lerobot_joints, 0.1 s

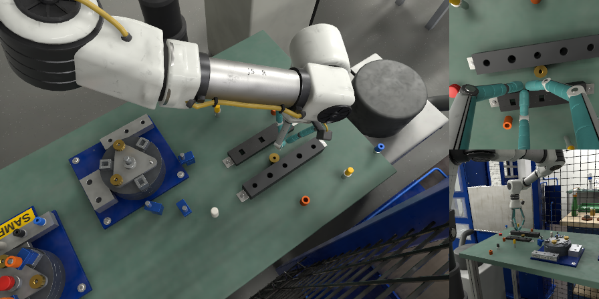R joints 83 48 -105 84 -92 70 11, 544 -245 60, -1 0 -100, -90 -44 1, 4, tips 0 -8 199, 7 5 200, -7 4 200. Torso joints 481. Base. Camera 594 -598 742, -21 35 -91, 86 51 -1
{"j1.pos": 83.4, "j2.pos": 48.1, "j3.pos": -105.3, "j4.pos": 84.0, "j5.pos": -92.5, "j6.pos": 69.7, "j7.pos": 10.9, "grip.pos": 2, "thumb_x.pos": 0.0, "thumb_y.pos": -8.1, "thumb_z.pos": 199.5, "index_x.pos": 7.4, "index_y.pos": 4.6, "index_z.pos": 199.6, "middle_x.pos": -7.2, "middle_y.pos": 4.4, "middle_z.pos": 199.8, "t1.pos": 481.4, "forward.pos": 0.0, "left.pos": 0.0, "turn_left.pos": 0.0}

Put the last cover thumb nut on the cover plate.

{"j1.pos": 83.1, "j2.pos": 47.5, "j3.pos": -105.4, "j4.pos": 83.4, "j5.pos": -92.8, "j6.pos": 69.2, "j7.pos": 7.8, "grip.pos": 3, "thumb_x.pos": 0.0, "thumb_y.pos": -8.1, "thumb_z.pos": 199.8, "index_x.pos": 7.7, "index_y.pos": 4.8, "index_z.pos": 199.3, "middle_x.pos": -7.5, "middle_y.pos": 4.4, "middle_z.pos": 200.0, "t1.pos": 481.4, "forward.pos": 0.0, "left.pos": 0.0, "turn_left.pos": 0.0}
